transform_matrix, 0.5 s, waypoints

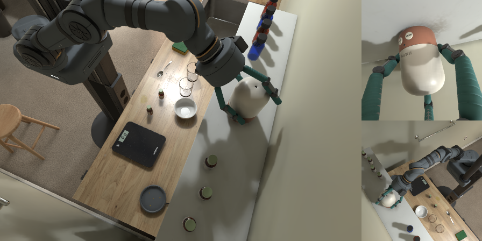R 83 823 479, 0 76 -65, -86 -33 -39, 104. Camera 415 725 959, -39 -14 -91, -39 92 3
matrix: 0.508 -0.861 -0.002 0.083 -0.556 -0.330 0.763 0.823 -0.658 -0.387 -0.646 0.479; gripper: 0.104

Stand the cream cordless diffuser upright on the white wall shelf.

matrix: 0.508 -0.861 -0.003 0.082 -0.556 -0.331 0.762 0.823 -0.658 -0.386 -0.647 0.477; gripper: 0.095
